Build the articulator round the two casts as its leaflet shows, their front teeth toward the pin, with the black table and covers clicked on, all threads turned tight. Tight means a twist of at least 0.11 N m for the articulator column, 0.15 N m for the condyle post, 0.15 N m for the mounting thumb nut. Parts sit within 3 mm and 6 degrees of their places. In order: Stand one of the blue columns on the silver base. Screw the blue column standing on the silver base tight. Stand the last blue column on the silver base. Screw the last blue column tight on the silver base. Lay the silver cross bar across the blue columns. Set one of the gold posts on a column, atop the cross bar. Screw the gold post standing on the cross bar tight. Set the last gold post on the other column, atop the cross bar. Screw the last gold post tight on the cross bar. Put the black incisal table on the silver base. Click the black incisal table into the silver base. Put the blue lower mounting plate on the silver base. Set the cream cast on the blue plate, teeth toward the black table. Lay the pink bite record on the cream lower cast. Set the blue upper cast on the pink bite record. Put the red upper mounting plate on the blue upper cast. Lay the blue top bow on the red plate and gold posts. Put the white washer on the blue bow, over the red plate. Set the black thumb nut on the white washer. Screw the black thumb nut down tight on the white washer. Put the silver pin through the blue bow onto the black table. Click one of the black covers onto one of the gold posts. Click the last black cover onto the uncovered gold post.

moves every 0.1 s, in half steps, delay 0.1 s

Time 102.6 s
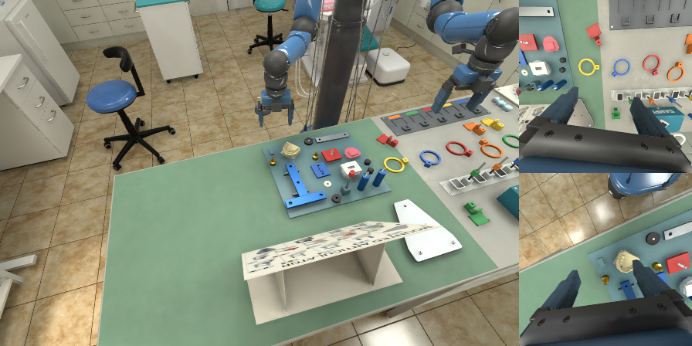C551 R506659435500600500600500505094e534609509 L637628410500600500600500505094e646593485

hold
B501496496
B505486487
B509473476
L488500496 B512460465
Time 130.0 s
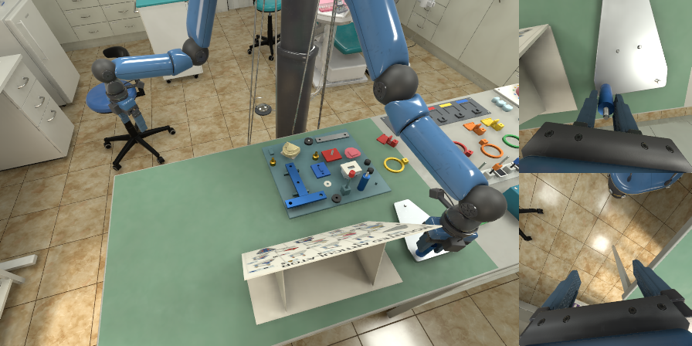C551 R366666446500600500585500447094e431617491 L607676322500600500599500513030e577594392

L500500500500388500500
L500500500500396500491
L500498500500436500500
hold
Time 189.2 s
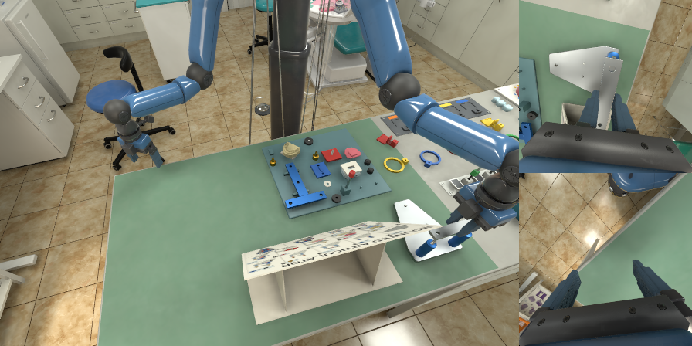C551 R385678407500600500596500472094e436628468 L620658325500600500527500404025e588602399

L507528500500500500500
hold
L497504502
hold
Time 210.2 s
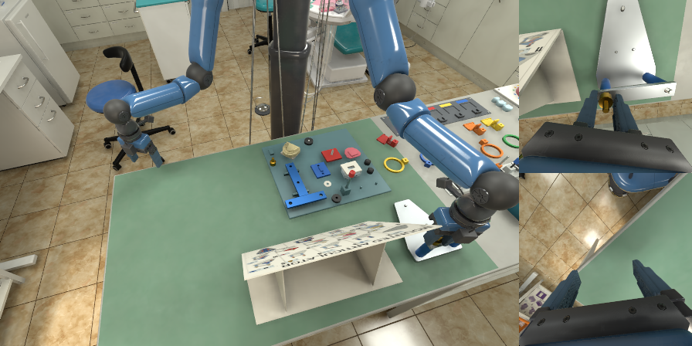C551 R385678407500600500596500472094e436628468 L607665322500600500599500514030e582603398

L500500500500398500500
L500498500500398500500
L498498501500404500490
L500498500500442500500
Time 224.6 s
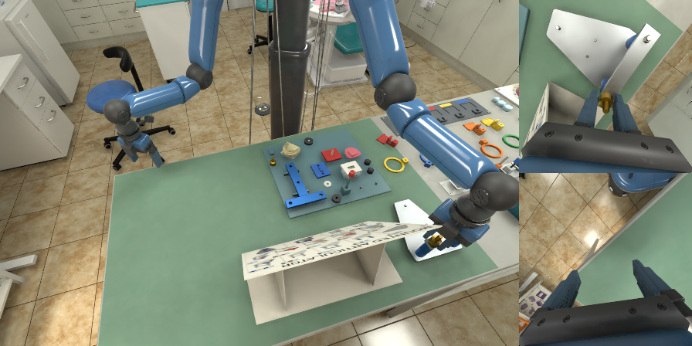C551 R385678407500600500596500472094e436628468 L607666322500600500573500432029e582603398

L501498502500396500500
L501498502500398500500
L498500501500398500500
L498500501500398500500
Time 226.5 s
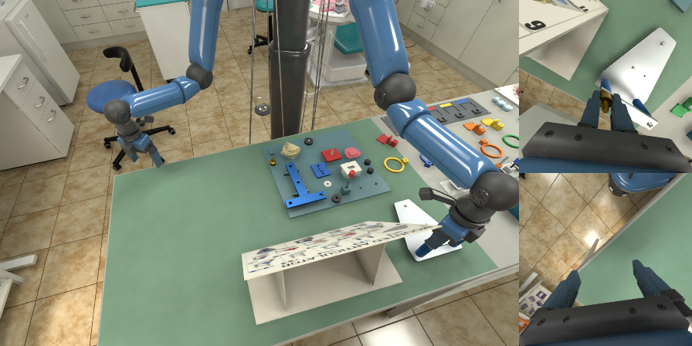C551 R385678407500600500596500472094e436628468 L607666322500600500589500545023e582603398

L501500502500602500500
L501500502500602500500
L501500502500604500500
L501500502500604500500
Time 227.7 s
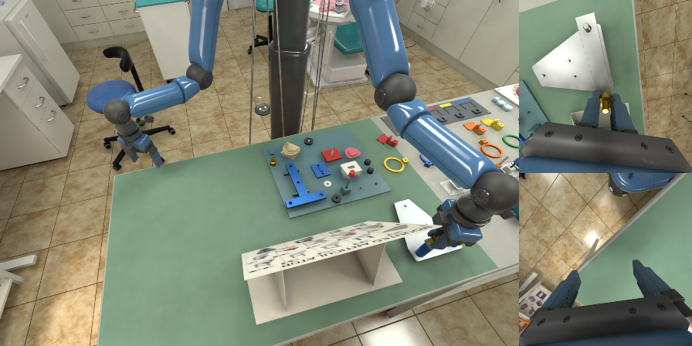C551 R385678407500600500596500472094e436628468 L608666322500600500467500405023e582603398

L499500503500602500500
L499500503500596500510
L499500503500560500507
hold
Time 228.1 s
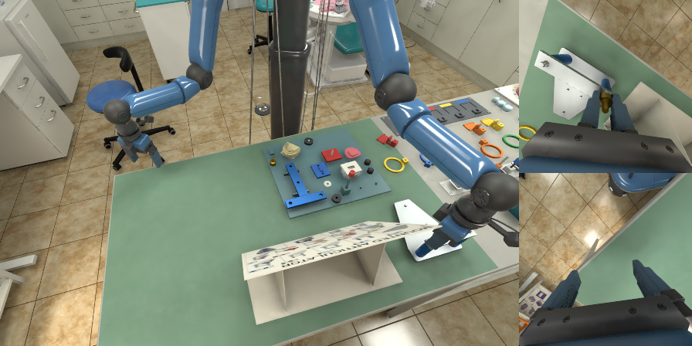C551 R385678407500600500596500472094e436628468 L607666322500600500417500444023e582603398

hold
L500500500500500500500
hold
L500498500500492500500
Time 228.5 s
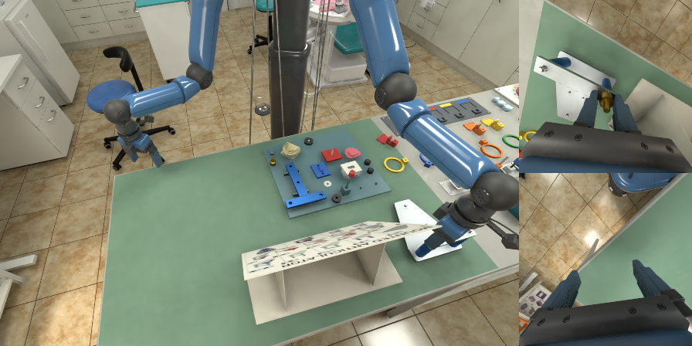C551 R385678407500600500596500472094e436628468 L608666322500600500416500446030e582603398

L500498500500450500500
L500500500500408500500
L500500500500390500500
L501498502500386500500
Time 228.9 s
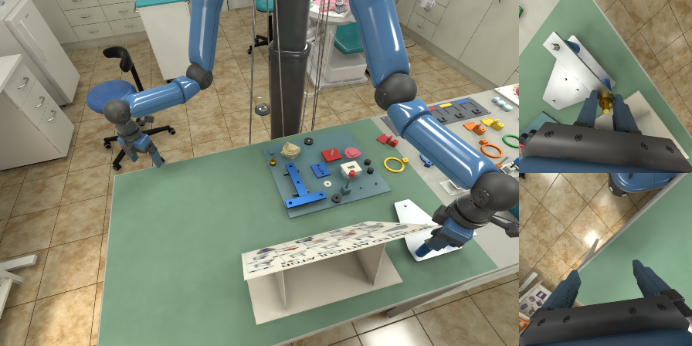C551 R385678407500600500596500472094e436628468 L608666322500600500451500413030e582603398

L501498502500386500500
L500500500500386500500
L498500501500386500500
L498500501500388500500
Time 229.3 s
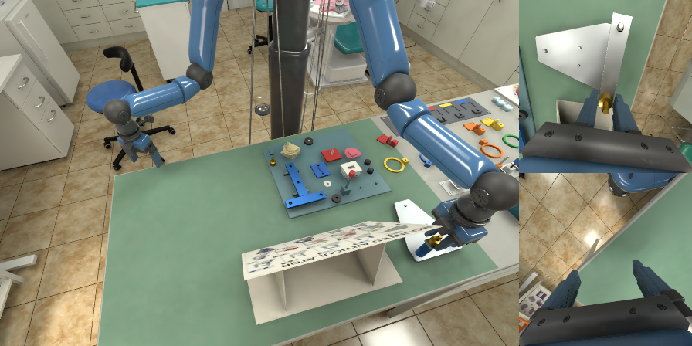C551 R385678407500600500596500472094e436628468 L608666322500600500546500411030e582604398

L500500500500388500500
L500498500501386502500
L500498500501386502500
L501500502500386500500
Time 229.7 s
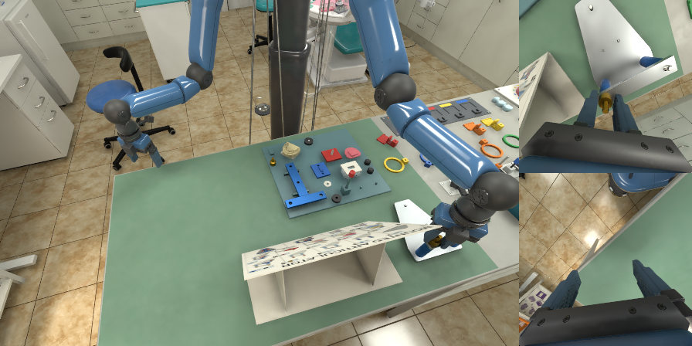C551 R385678407500600500596500472094e436628468 L607666322500600500595500467030e582603398

L500500500500386500500
L498498501500394500490
L498498501500436500500
L500500500500478500500
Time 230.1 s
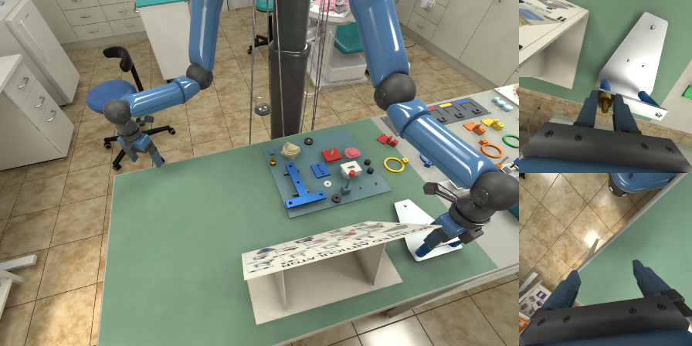C551 R385678407500600500596500472094e436628468 L607666322500600500589500545030e582603398

L500500500
L501500502500508500500
L501500502500546500500
L501500502500584500496
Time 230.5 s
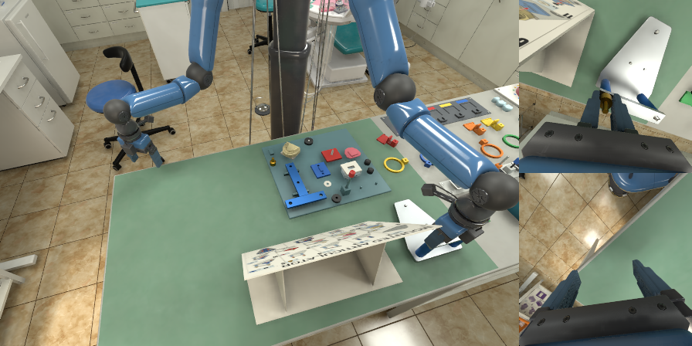C551 R385678407500600500596500472094e436628468 L607666322500600500594500535023e582604398

L501500502500600500500
L501500502500604500500
L500500500500604500500
L500500500500604500500
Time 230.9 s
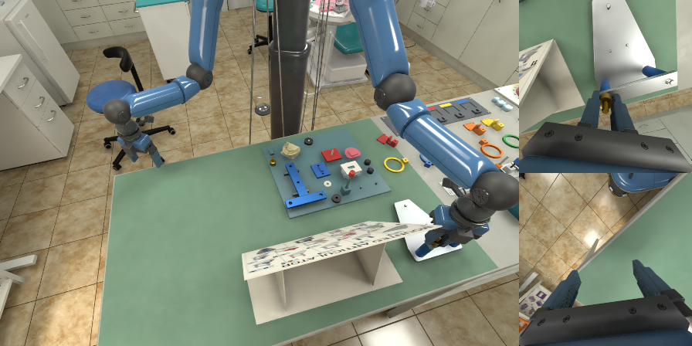C551 R385678407500600500596500472094e436628468 L608666322500600500591500458023e582603398

L500500500500604500500
L500500500500604500500
L500500500500604500500
L498500501500606500500
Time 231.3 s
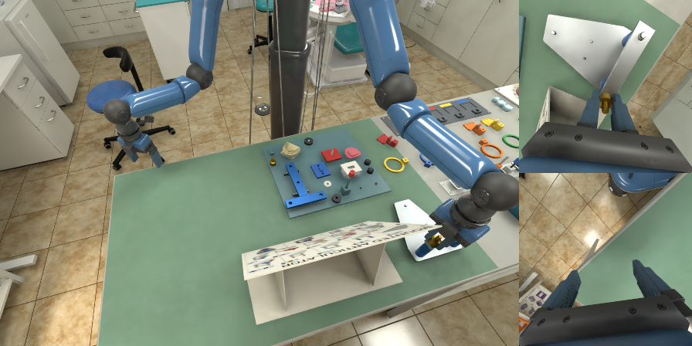C551 R385678407500600500596500472094e436628468 L608666322500600500534500406024e582603398

L499500503500606500500
L499500503500598500500
L499500503500560500504
L499500503500520500500
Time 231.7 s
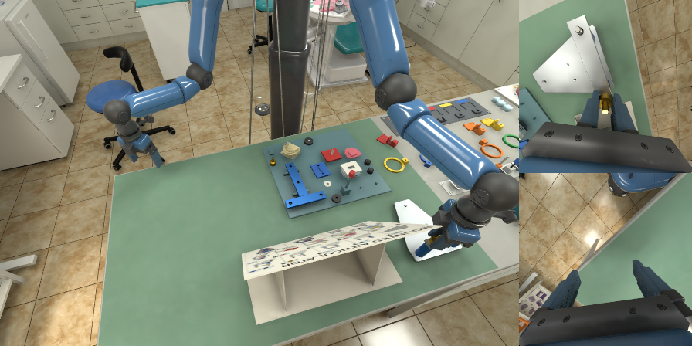C551 R385678407500600500596500472094e436628468 L608666322500600500469500405024e582603398

hold
hold
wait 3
L499500503500524500500
L499500503500542500500
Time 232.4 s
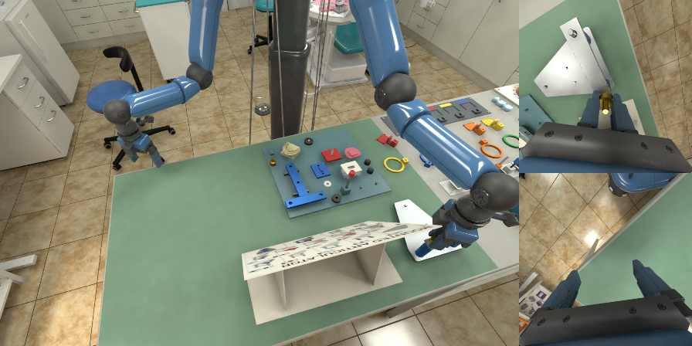C551 R385678407500600500596500472094e436628468 L608666322500600500465500406023e582603398

L499500503500530500500
hold
hold
L502500503500524500500
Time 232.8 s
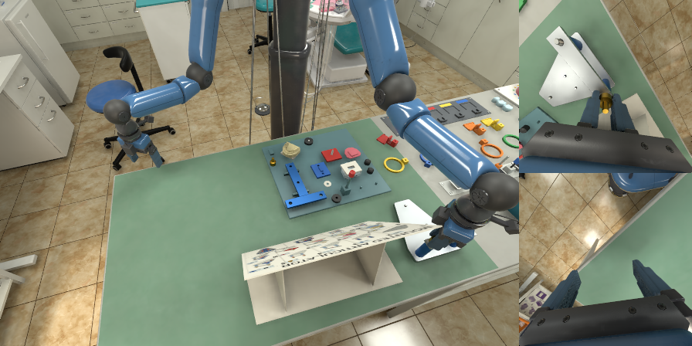C551 R385678407500600500596500472094e436628468 L607666322500600499449499414023e582603398

L501500502500542500500
L501500502502530499500
hold
L502498503500502500500
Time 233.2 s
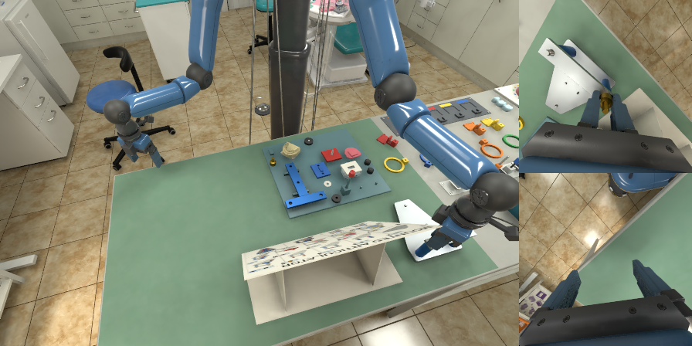C551 R385678407500600500596500472094e436628468 L607666322500600500432500426023e582603398

hold
hold
L501498502500522500500
L501498502500542500500
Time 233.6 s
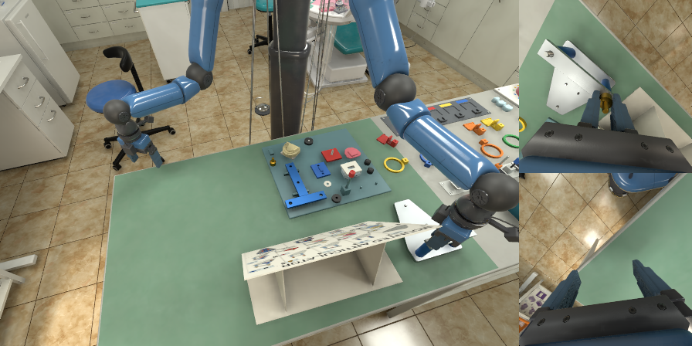C551 R385678407500600500596500472094e436628468 L607666322500600500430500428023e582603398

L501498502500532500500
hold
hold
L503498501500500500510
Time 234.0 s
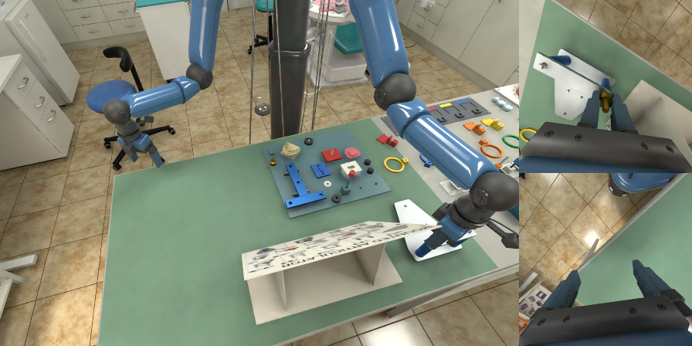C551 R385678407500600500596500472094e436628468 L607666322500600500418500442023e582603398

L503498501500500500508
hold
hold
hold
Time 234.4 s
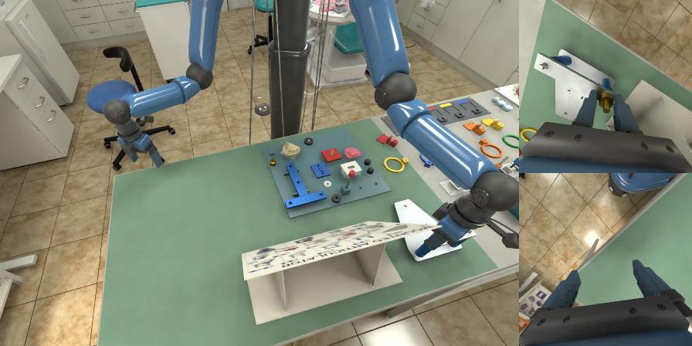C551 R385678407500600500596500472094e436628468 L608666322500600500419500442031e583603398

hold
L500500500
hold
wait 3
R500494500 L500494500
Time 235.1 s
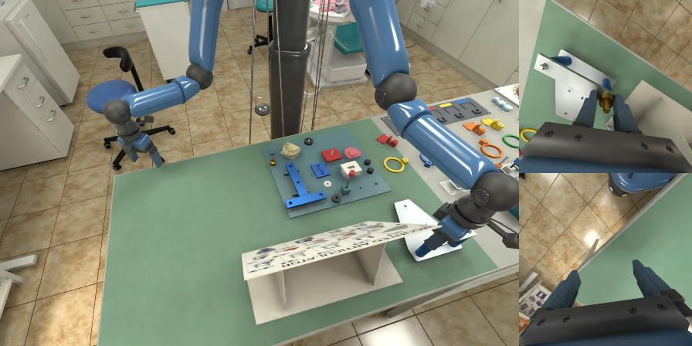C551 R385678407500600500596500472094e436628468 L608666322500600500418500442031e583603398

R500484500e500484500 L500484500e498486501
R500474500e500472500 L498474501e498472501
R501474502e500472500 L498474501e500472500
R501486502e500486500 L501486502e500486500
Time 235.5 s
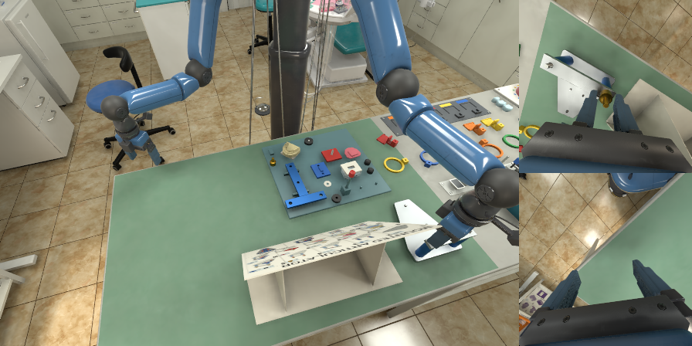C551 R385673407500600500596500472094e436623468 L607662322500600500418500442031e582599398

hold
L500500500
hold
hold
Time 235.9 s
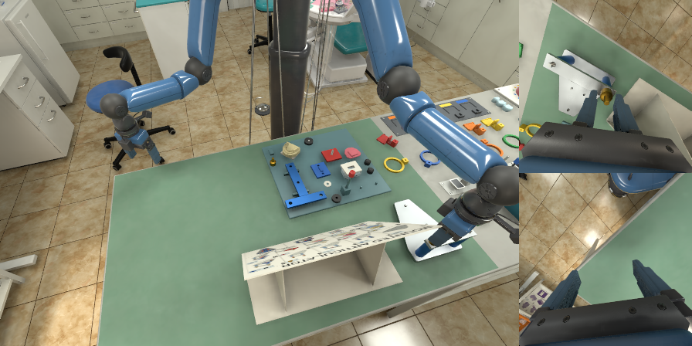C551 R385673407500600500596500472094e436623468 L608661322500600500418500442031e582598398

L494484509497494499505
L485470520494484499500
L469476539490468502500
L457488557486454505500
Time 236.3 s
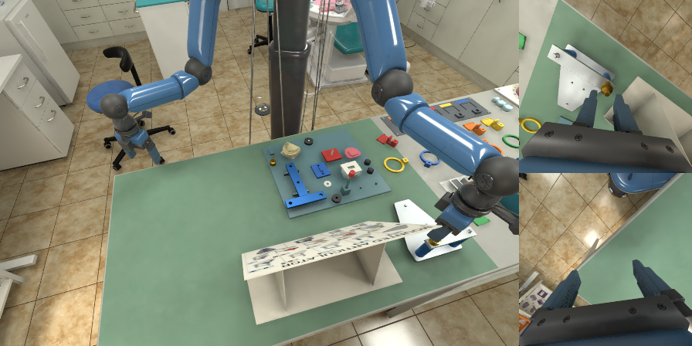C551 R385673407500600500596500472094e436623468 L605657325500600496424498435034e581602402

L444496573485440506500
L428498586482426510500
L417500594481418515500
L414500596485416517500
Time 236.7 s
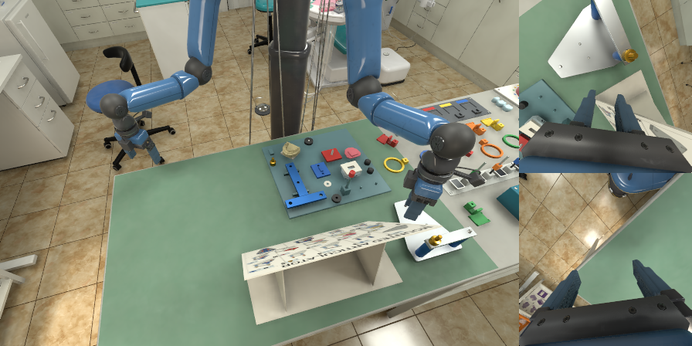C551 R385673407500600500596500472094e436623468 L589656344499598481472481406036e570622429

L411502596490416521500
L409502593492416523500
R500500500 L406502589494418523500
L403502589498418526500
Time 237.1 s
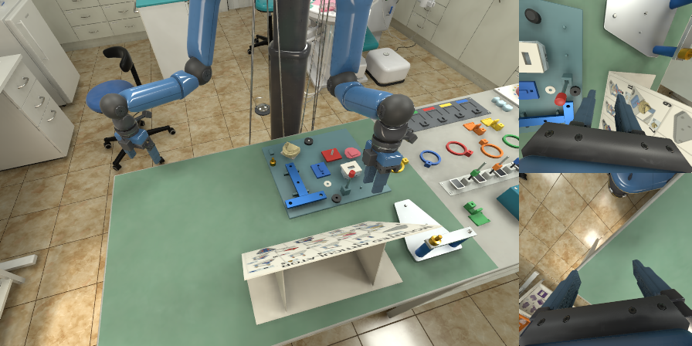C551 R385673407500600500596500472094e436623468 L568656365499596472537475410036e562629455

L403502584503418525500
L405502581506422523500
L407502577508424521500
L408502571509426520500
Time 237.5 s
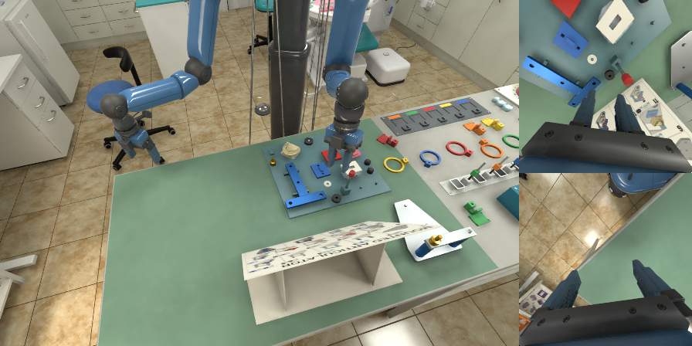C551 R385673407500600500596500472094e436623468 L547656382499597474584487448036e562629470

L407502569511426519500
L406502568514426517500
L405504566516428516500
L402518566518426512500
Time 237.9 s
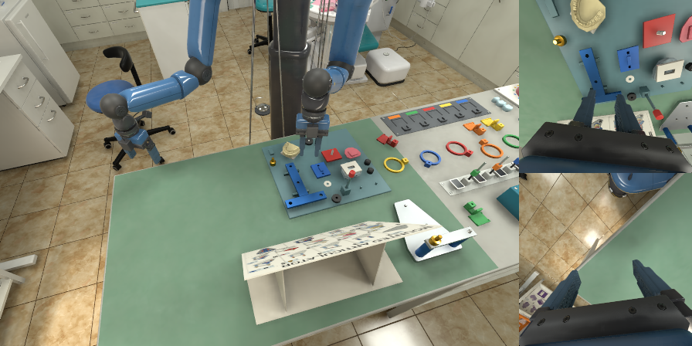C551 R385673407500600500596500472094e436623468 L529656395500598481600499494036e565629471

L399538565521424510500
L405558559522430507500
L421572548518444505500
L445570533514460503500
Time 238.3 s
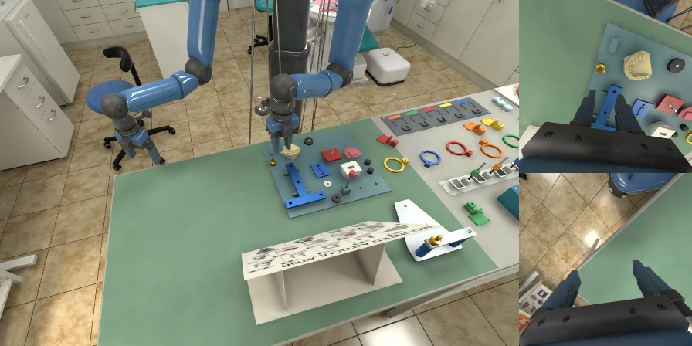C551 R385673407500600500596500472094e436623468 L506668409501600496587501550036e562629464

L474548518508480502500
L492526506
hold
L500502500
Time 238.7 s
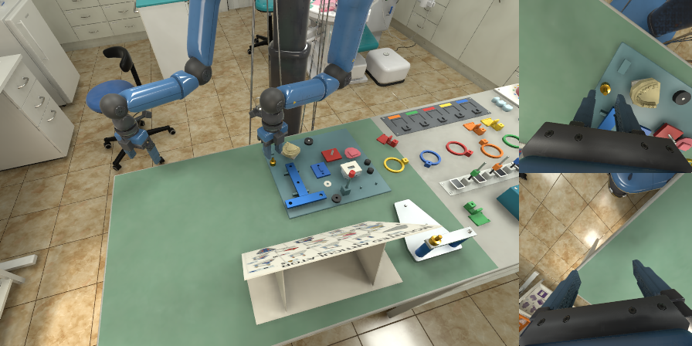C551 R385673407500600500596500472094e436623468 L503675411501600500582499557036e562629464

hold
hold
L500522500
L498546501
L500554500
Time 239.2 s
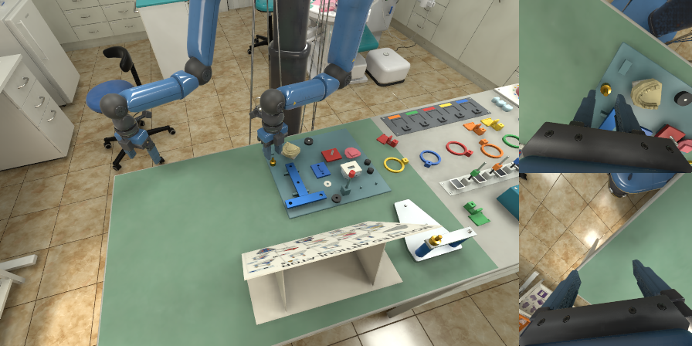C551 R385673407500600500596500472094e436623468 L502679411501600500582500557036e562629464

L500550500
L501534502
L501514502
L500504500
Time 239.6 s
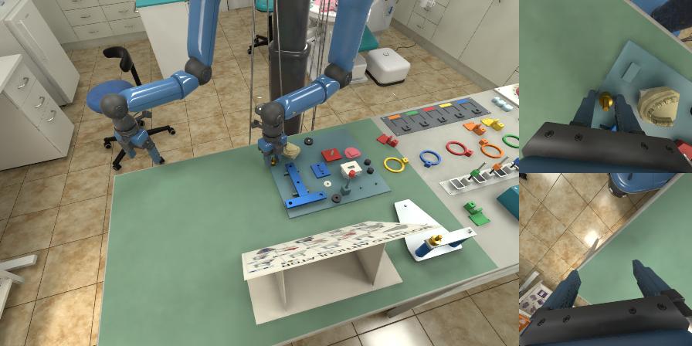C551 R385673407500600500596500472094e436623468 L502688412501600500582499557036e562629464

hold
hold
L500498500498498501483
hold
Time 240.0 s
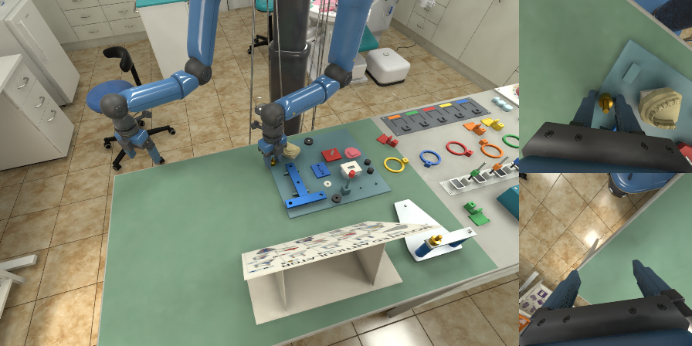C551 R385673407500600500596500472094e436623468 L502688411500600499582500558036e563629464

L500500500500500500500
hold
hold
hold
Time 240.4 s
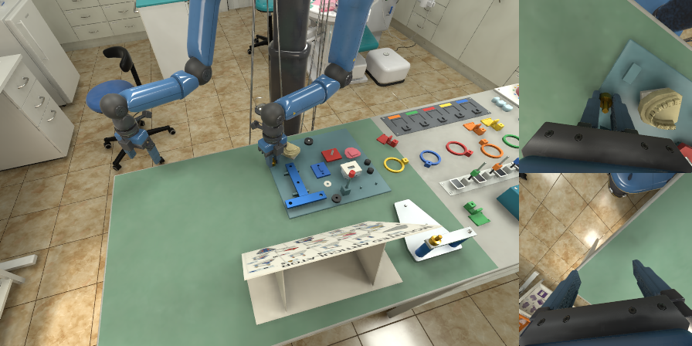C551 R385673407500600500596500472094e436623468 L502688411500600499582500558023e562629464

hold
L500494500
L500488500
L501474502
L501464502
L500474500
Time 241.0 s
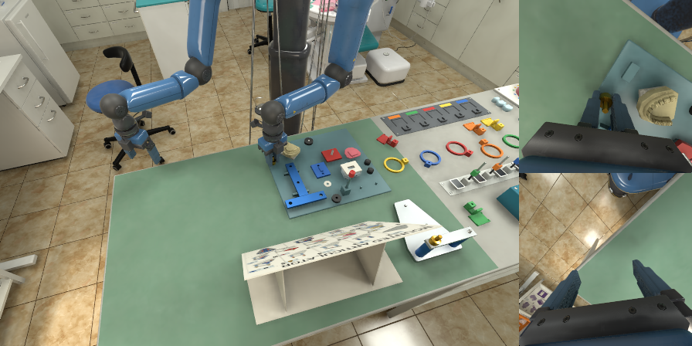C551 R385673407500600500596500472094e436623468 L502685411500600499582500558023e563629464

hold
hold
hold
L507496495500496500500
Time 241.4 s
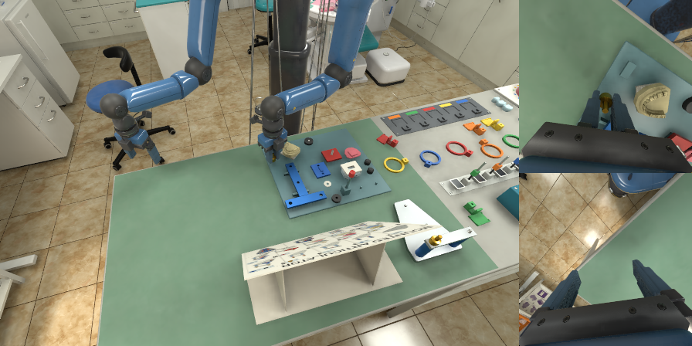C551 R385673407500600500596500472094e436623468 L502682411500600500582500558023e562629464

L516490484500488500500
L540482463500474500500
L561476441500458500500
L579474428500446500500
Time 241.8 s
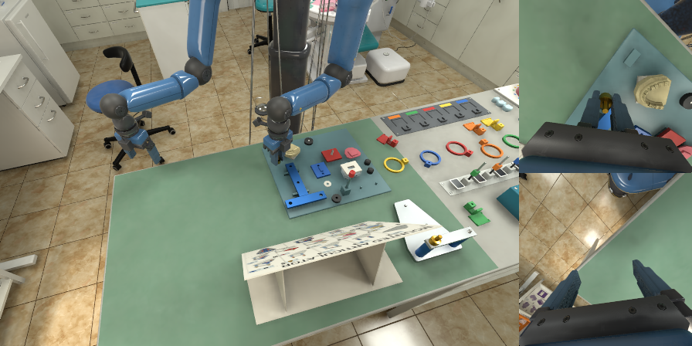C551 R385673407500600500596500472094e436623468 L511679404500600500568500573023e562629464

L588472420500440500500
L594472418499436498500
L595474419499436498500
L597474423499438498500
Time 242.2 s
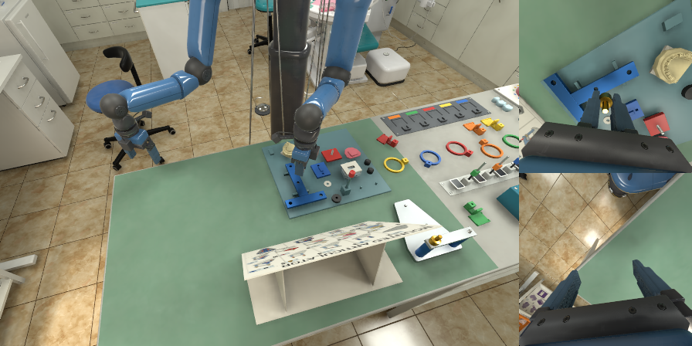C551 R385673407500600500596500472094e436623468 L531673386499600500527500596023e560629459

L598472424501438497500
L600472426501436497500
L601472428499436498500
L602472429499436498500
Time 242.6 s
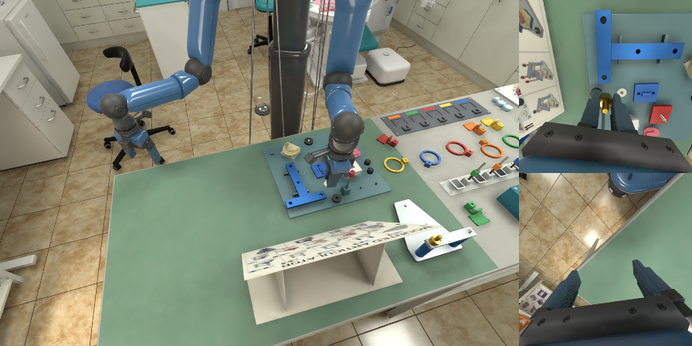C551 R385673407500600500596500472094e436623468 L553667370499600500479500598023e560628447

L603472431499436498500
L605472434499438498500
L605472437500438500500
L606472439500436500500
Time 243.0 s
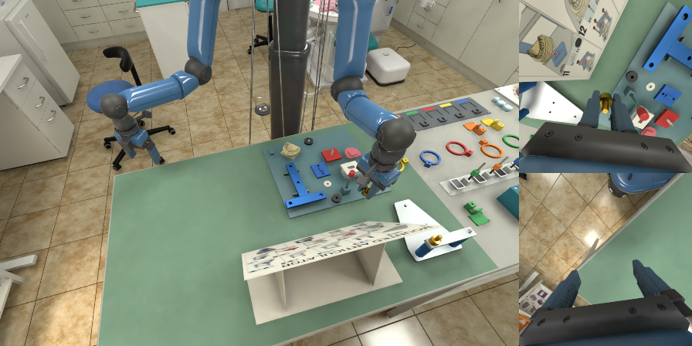C551 R385673407500600500596500472094e436623468 L576661356499600500436499577023e566624432

L609472439501436497500
L610472441501438497500
L609470444499438498500
L612472447499436498500
